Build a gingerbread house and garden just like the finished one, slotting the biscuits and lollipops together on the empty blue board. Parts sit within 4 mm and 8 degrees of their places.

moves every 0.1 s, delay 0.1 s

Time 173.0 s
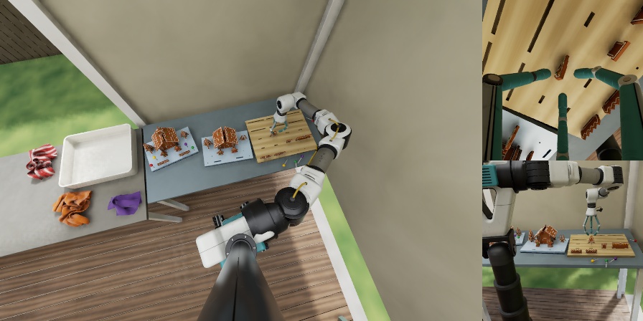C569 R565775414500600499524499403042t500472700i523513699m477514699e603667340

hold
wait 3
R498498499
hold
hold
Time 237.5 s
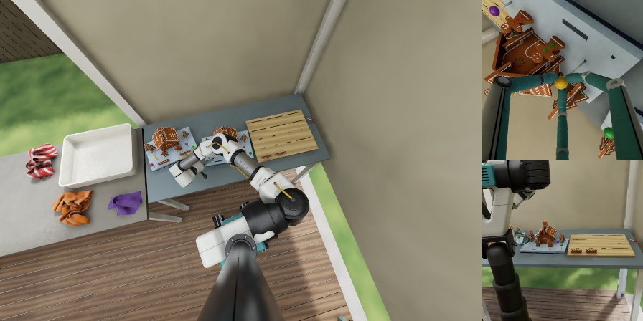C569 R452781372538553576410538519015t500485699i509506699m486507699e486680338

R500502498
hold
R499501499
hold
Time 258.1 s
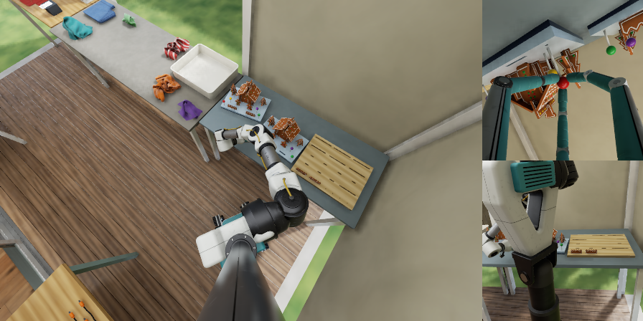C569 R534780416581526553484423562015t500488698i512507699m487508699e527691354

R500501498
R500501499
R499501498
R499501499
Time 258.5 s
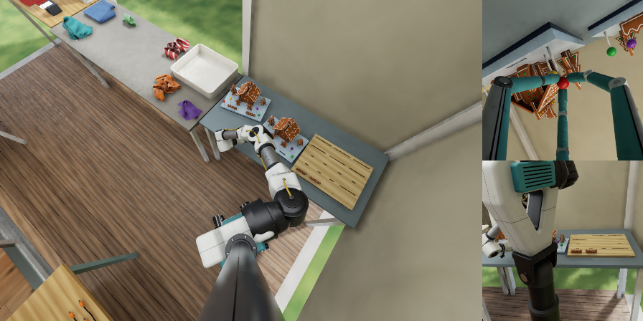C569 R534781416581526553484423562015t500488698i512507699m487508699e527691353

hold
R500500499
Rt499506499i489496496
hold
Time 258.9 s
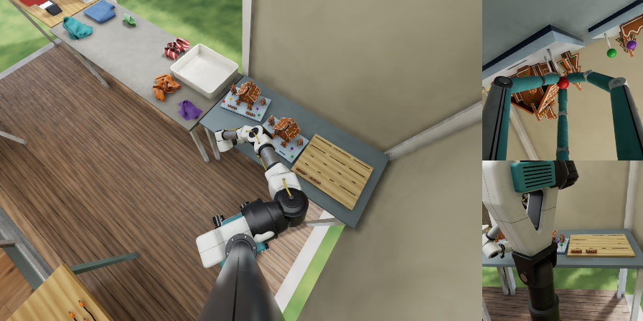C569 R534782417581526553484423562015t500488698i512507699m487508699e526692353

hold
hold
R499499497502500500500
R499501496503500499500
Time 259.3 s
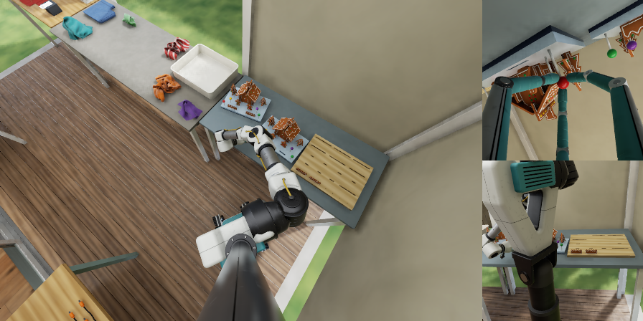C569 R534782417581526553484423562015t500487699i512507699m487508699e526692353

R499503496503500499500
R499504497503500499500
R499504498
R500504498
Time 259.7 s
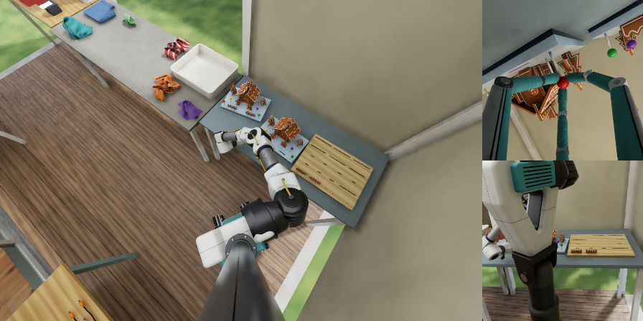C569 R534783416581524554484421560015t500487699i512507699m487508699e525694352

R500503498
hold
hold
hold
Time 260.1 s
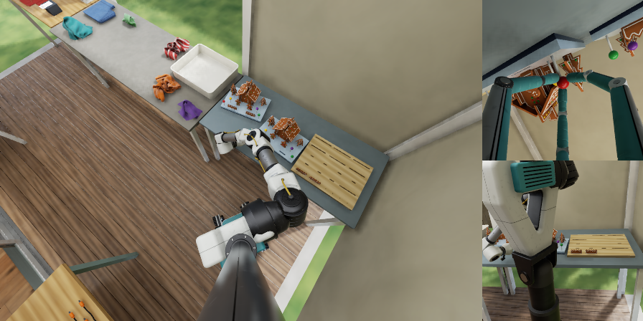C569 R534785416581524554484421559015t500487699i512507699m487508699e524696351

R499498499t499505498i492497497m511494496
R499498498t500502499i497499499m504498499
Rt500499500i501500500m499500500
R499498498t500499500i501501500m499501500
Rt500498500i501501500m499501500
R498498498t500497500i502501500m498501500
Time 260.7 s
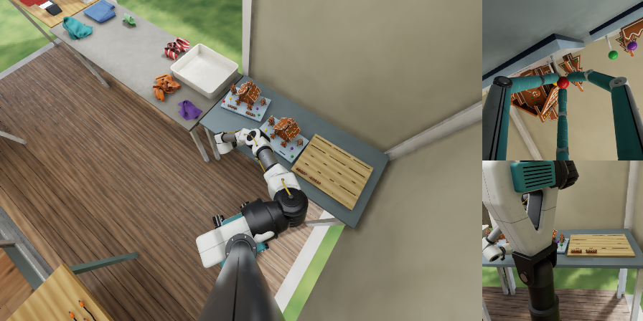C569 R534785416581524554484421559018t500486699i513507699m485509700e524696351

R494497495t500494500i505503500m496502500
R489495492t500489500i509505500m492505499
R483491487t500491501m494504500
R481487483501501502500i505503500
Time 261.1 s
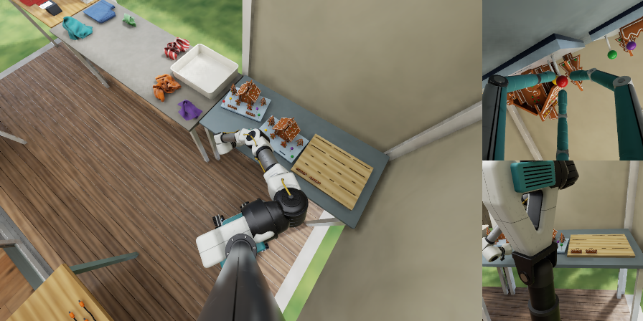C569 R532784415581524554484421559031t500478699i519511699m480511699e523696351

R490485477507505510500
R505484474513509519500e527477516
R521487472519513527500e544471520
R531491471522516532500
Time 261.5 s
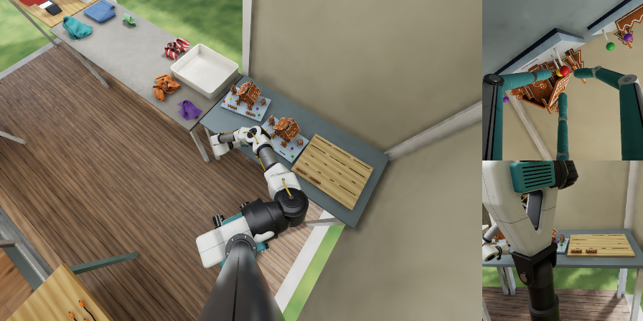C569 R529780408581528552494416555041t500473700i524513699m477514700e526691353

R536494470523518534500
R537494470524519535500
R537494470524520534500
R537494470523522533500
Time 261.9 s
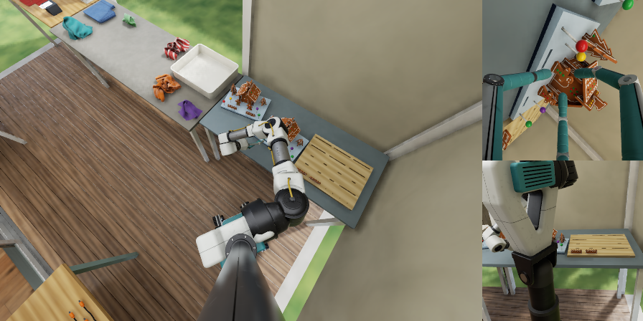C569 R541779397574548547541412525041t500473700i524514699m477514700e554680359

R537494470521525532500
R537495471520527531500
R538495471519529531500
R538495471518530531500
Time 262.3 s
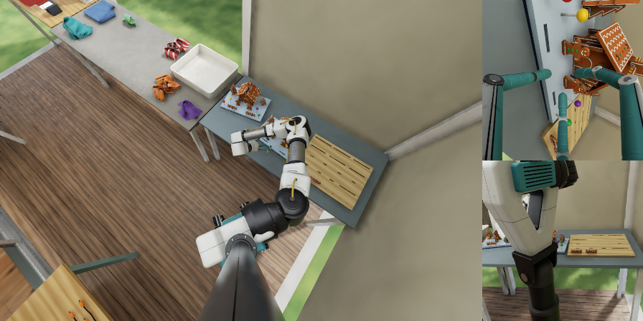C569 R551779388567562541570429493041t500473700i524514699m477514700e572677356

R538495471517530530500
R538495470517531530500
R538495471515533527500
R538495472512535526500
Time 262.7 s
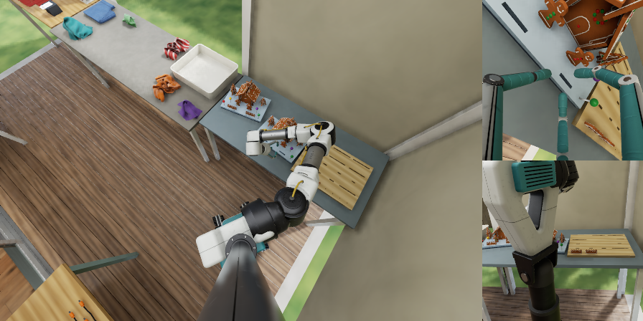C569 R563779378555576534581463454041t500473700i524514699m477514700e596673345

R538496472509537525500
R538496472508538525500
R538496471508538524500
R538496471508538524500
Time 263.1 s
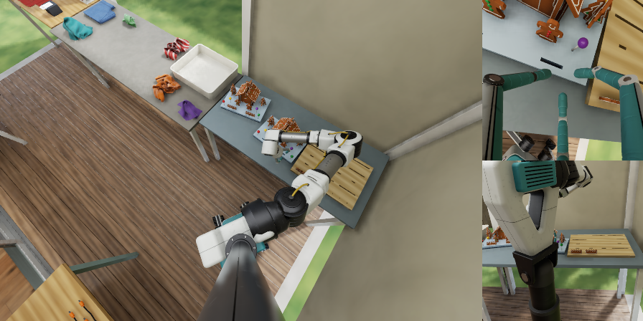C569 R575779368542587524560493421041t500473700i524514699m477514700e615667329

R538496471506539522500
R538496472504541520500
R538496472501542519500
R538497473499542518500
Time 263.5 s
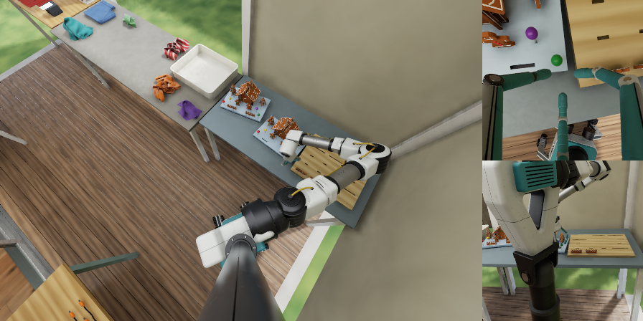C569 R588779357525596514511511401041t500473700i524514699m477514700e630655306

R539497472498542517500
R538498472497542516500
R535503474497538515500e510483463
R529509478498532513500e507492471
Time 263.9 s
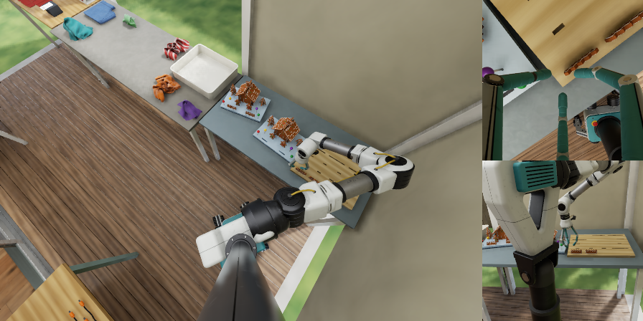C569 R598778348512599504467507406041t500473700i524514699m477514700e635648294

R519515485499521509500e503498487
R509516492e500504500
R502512496
R499505499500501500500
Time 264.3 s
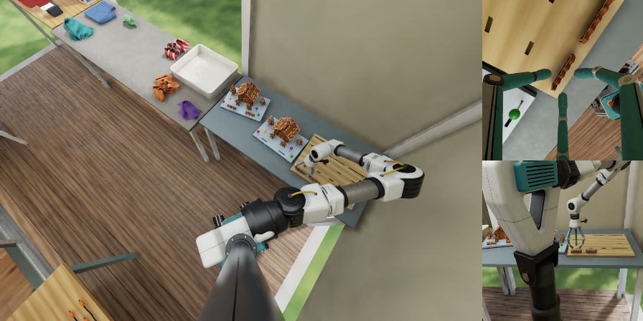C569 R605783343500600500440500420041t500473700i524514699m477514700e636646288

hold
hold
hold
hold
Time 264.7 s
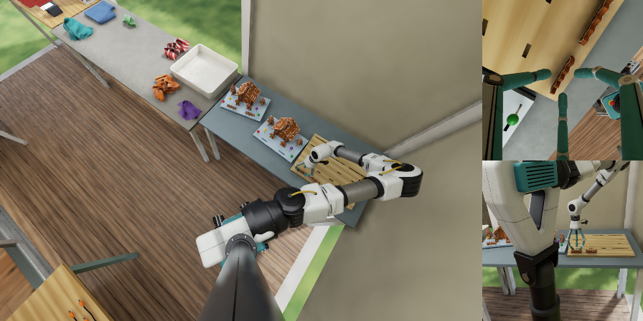C569 R605784343500600500440500420041t500473700i524514699m477514700e636647288

hold
hold
R498499500
hold
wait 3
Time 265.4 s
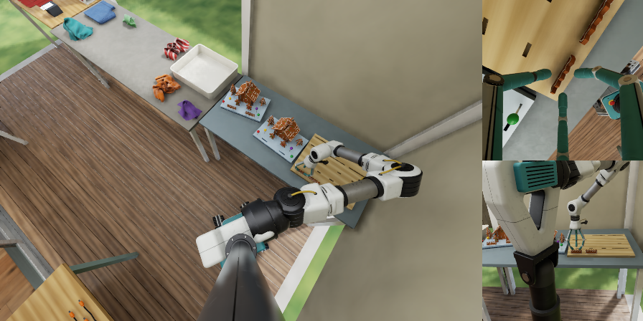C569 R605784343500600500440500420041t500473700i524514699m477514700e636647289

R498505498t500506500i496498501m505497500
R498512497
R498517497t500506500i496498500m505497500
R498518499t500501500m501499500
R499512499t500505498i493496498m506496498
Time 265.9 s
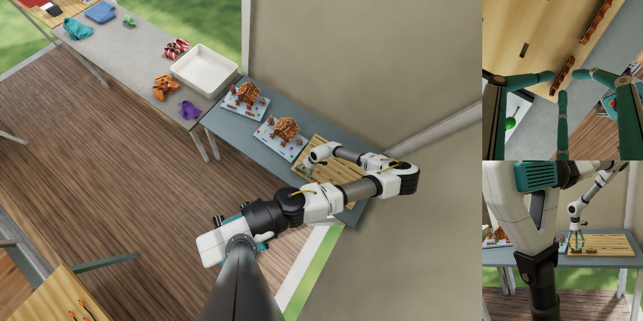C569 R605788342500600500440500420030t500479700i520512700m482511700e635648291

R499506498t500502500i498499500m502499500
Rt500503499i498499499m503498499
Rt500507498i492495497m508495497
Rt500499501i500500501m499501501
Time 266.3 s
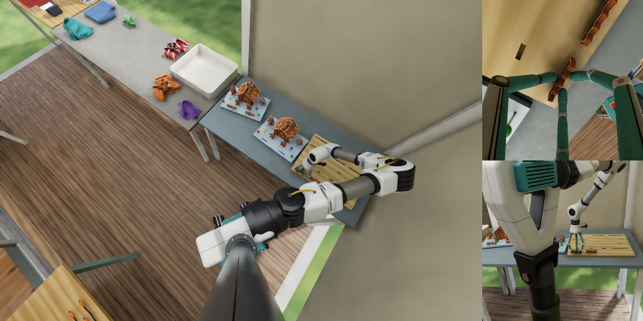C569 R605791342500600500440500420023t500483699i516509699m485509699e635649293

Ri502501502m496502502
hold
Rt500499500
hold
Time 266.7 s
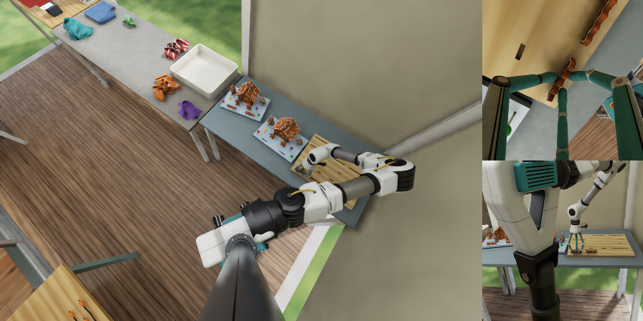C569 R605791342500600500440500420023t500482700i515509700m484509700e635649293

hold
R498499500t500505500i496498500m504498500
R498500500i495497500m505497500
Rt500505500i495497500m505497500
Rt500505500i495497500m505497500
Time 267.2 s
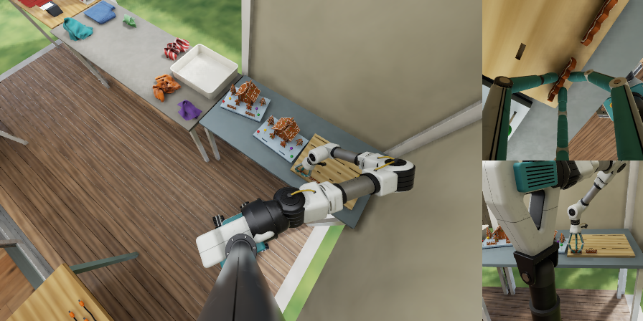C569 R605791342500600500440500420014t500487700i511507700m488507700e635649294

Rt500505500i495497500m505497500
Rt500500499i495497500m501500500
Ri494496499
Rt500503499i498498499m503498499
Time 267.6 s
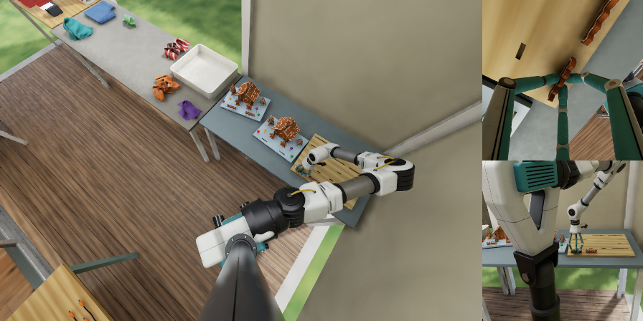C569 R605791342500600500440500420009t500488700i508506701m491506700e635649294

Rt500512497i490493495m512492495
Rt500519494i481488490m521487491
Rt500523491i475483486m524484487
R499498499
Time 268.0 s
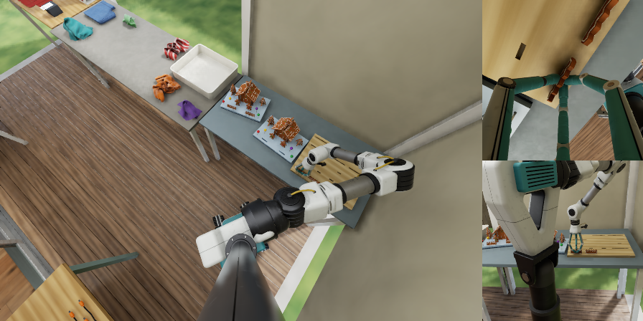C569 R605791342500600500440500420003t500490699i504505699m495505699e635650294

R499493499
R499487499
R499479499i477483487
R497473499
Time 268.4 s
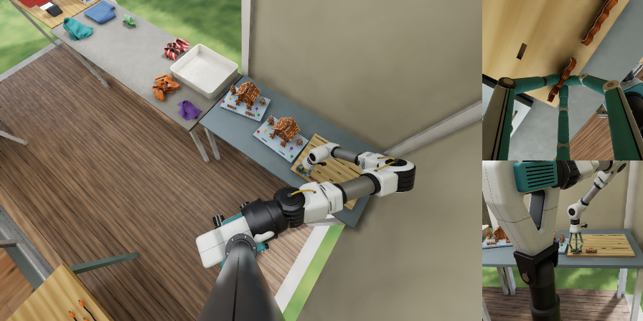C569 R605790342500600500440500420002t500490699i504504699m496504699e635649292

R492465505
R485459512500501500500
R474463525
R464472536
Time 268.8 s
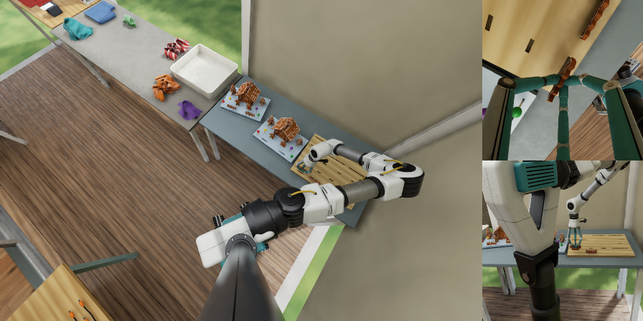C569 R603780344500600500440500420002t500490699i504504699m496504699e636645288

R456484544500501500500
R453492548500502500500
R452496549i478482487m521484488
R452498548
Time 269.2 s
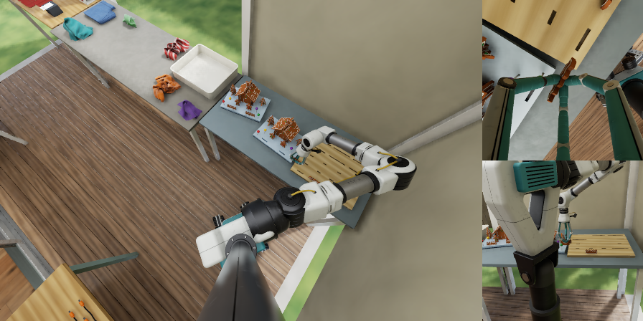C569 R591773358500600500438500421002t500490699i504504699m496504699e634650297

R452498548500501500500
R452498548
R452497548501502500500e469520549
R452497547e466516548
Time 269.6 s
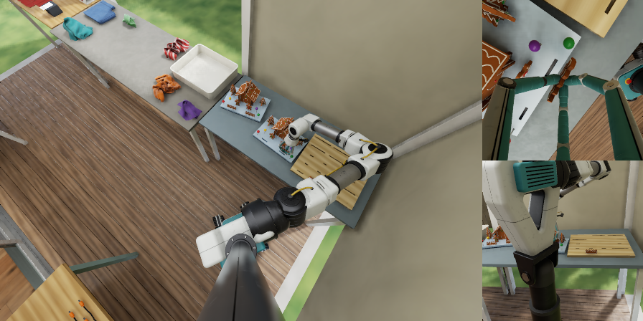C569 R575772374500600499437499422002t500490699i504504699m496504699e626658314

R453497547501502500500
R453499547
R454504546501502500500
R456511544t500522491i479482488
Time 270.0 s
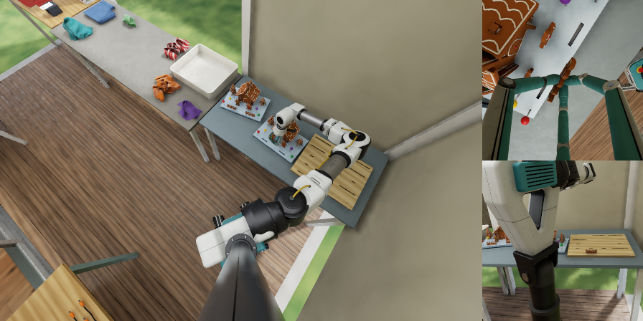C569 R557772393500600500436499423002t500490699i504504699m496504699e610665334

R466523533
R478532521
R489532509
R496525502i479481488m520483489
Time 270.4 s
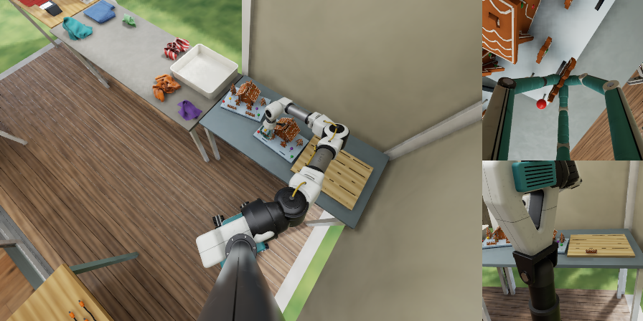C569 R547779403500600500435500424002t500490699i504504699m496504699e601670341

R499514499
hold
hold
hold
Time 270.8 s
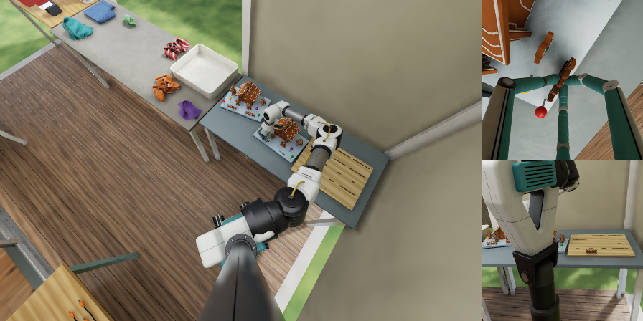C569 R546786405500600500435500424002t500490699i504504699m496504699e598673343

hold
hold
Rt501523490i480481488
R500498498
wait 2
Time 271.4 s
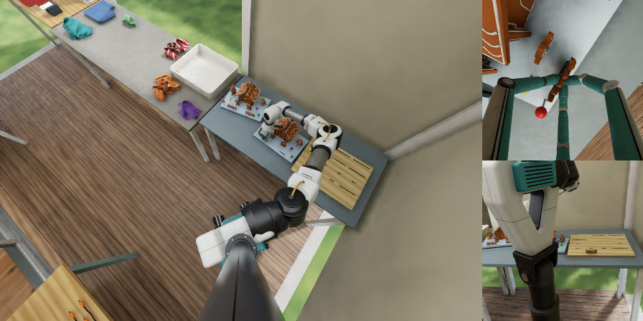C569 R546786404500600500435500424002t500490699i504504699m496504699e598673342

hold
R500499498
R500500498
R500501498
R500501498
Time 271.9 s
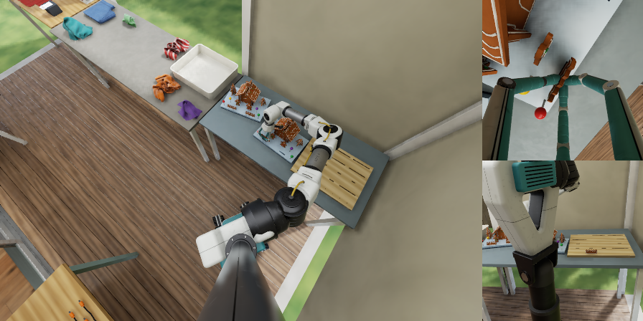C569 R547786404500600500435500424002t500490699i504504699m496504699e599673342

R500501498
R500502498
R499503498
R499503499t501523490i481480488m519483489
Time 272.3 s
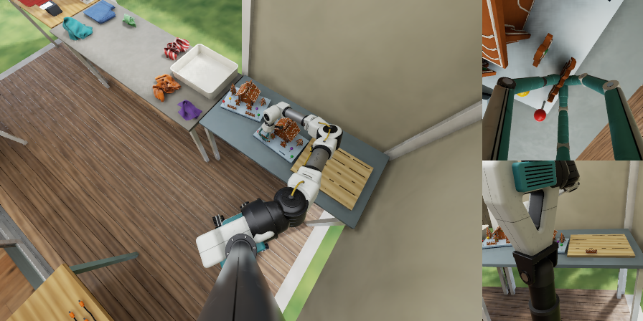C569 R547787404500600500435500424002t500490699i504504699m496504699e598674342

R499502499
hold
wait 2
R499501498500500499500
R499504498
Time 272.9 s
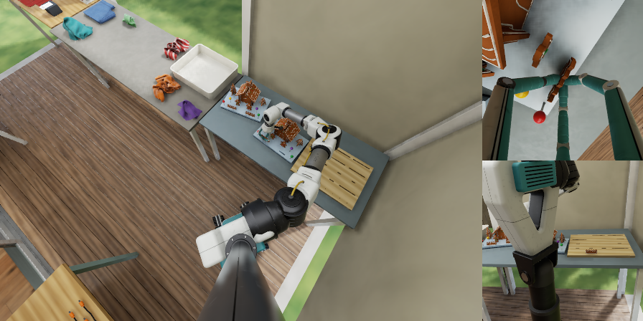C569 R547788404500600500435500424002t500490699i504504699m496504699e598674343

R499507498500500498500
R499507498t501523491m518483490
hold
R499501499
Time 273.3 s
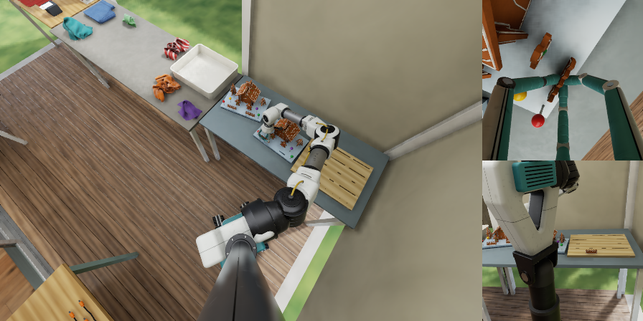C569 R547791404501600500435501424002t500490699i504504699m495504699e596675343

hold
hold
Rt501518493i485486492m513487493
R499497498t500506498i495495498m505496498
Rt500499500i501500500m499500500
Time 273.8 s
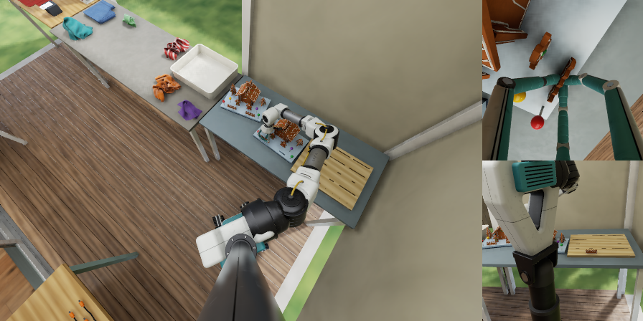C569 R547791404502600500435501424002t500490699i504504699m495504699e596676343

Rt500499500i501500500m499500500
R500498499t500499500i501501500m499501500
R500497499t500499500i502501500m498501500
R500493499t500495500i507503500m493503500
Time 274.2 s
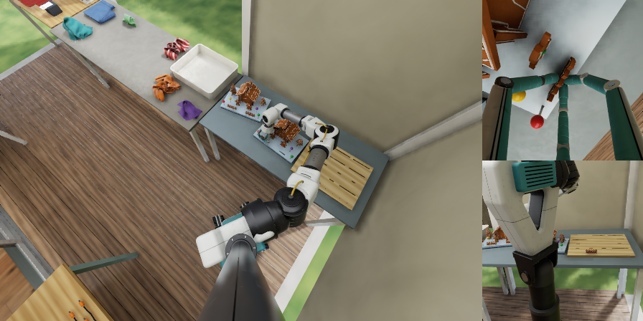C569 R547791404502600500435501424008t500487699i506506700m493506699e596676343

R499486498t500492500i510504500m491504500
R499478498t500495500
R500472497t500499500
R506467491t500502500i501500500m499500500
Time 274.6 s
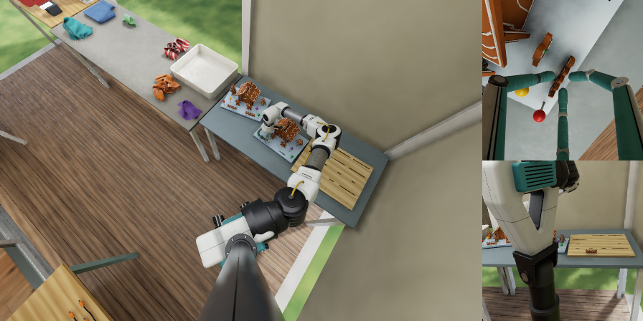C569 R547787404501600501435501424025t500480699i515509700m485509699e597674343

R516466483
R528474471499499500500e533480477
R538485461
R544494455
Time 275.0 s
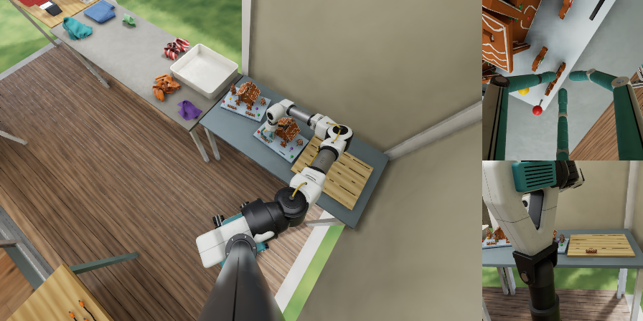C569 R553777398502600501435501424024t500482699i516509700m484509699e605668338

R547497453
R548498452499499500500
R547498452
R547498452500498500500
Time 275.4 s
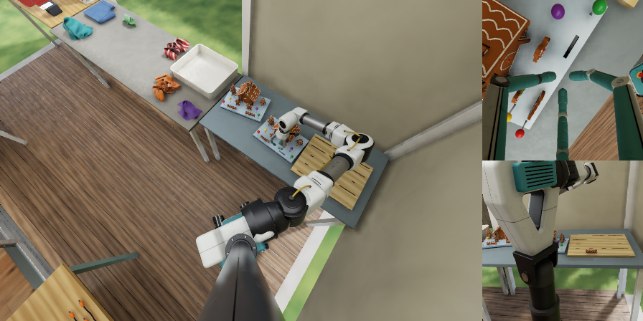C569 R568776383501600500436501423024t500482699i516509700m484509699e618663325

R547498453
R547498453
R547498452499499501500
R547498453
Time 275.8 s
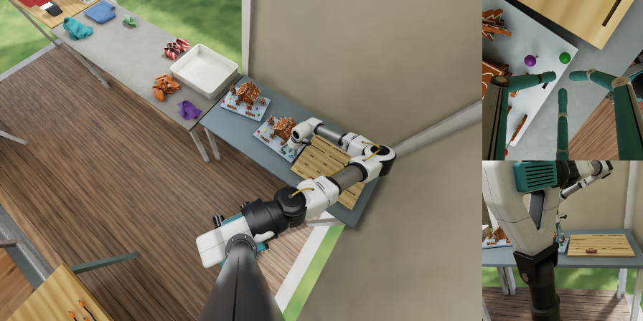C569 R584776368501600500437501422024t500482699i516509700m484509699e629656309

R547498453e517478453
R547498453500499500500e514480453
R546498452
R547498452500499500500
